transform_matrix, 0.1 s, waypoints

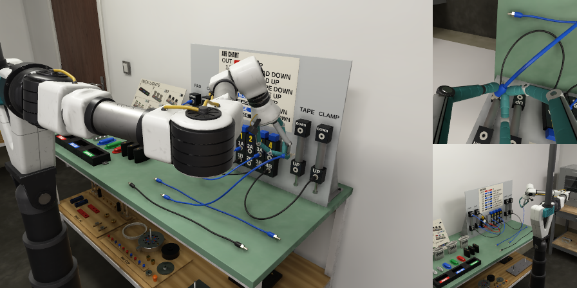R 573 -461 262, 46 -16 -87, 34 94 1, 8, tips 0 -17 199, 5 5 197, -6 4 198. Base. Camera -223 -933 668, 67 63 -38, 69 -72 1
matrix: -0.819 0.338 0.464 0.573 0.300 0.941 -0.156 -0.461 -0.489 0.012 -0.872 0.262; gripper: 0.008; thumb: 0.000 -0.017 0.199; index: 0.005 0.005 0.197; middle: -0.006 0.004 0.198
base: 0.000 0.000 0.000

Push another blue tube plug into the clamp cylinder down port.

matrix: -0.856 0.203 0.476 0.593 0.182 0.979 -0.090 -0.469 -0.484 0.010 -0.875 0.273; gripper: 0.004; thumb: 0.001 0.004 0.192; index: -0.005 -0.010 0.190; middle: -0.001 -0.011 0.194
